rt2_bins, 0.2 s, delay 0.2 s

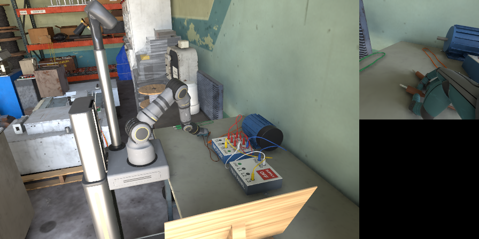R 465 311 -2, 10 57 -82, 98 -17 0, 1, tips 15 28 90, 17 48 91, 5 37 54. Base. Camera 39 -1062 764, 18 89 -41, 97 -23 -6

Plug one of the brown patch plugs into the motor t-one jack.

0 129 125 148 117 130 132 255 127 125 131 127 130 131 128 128 128 128 128 128
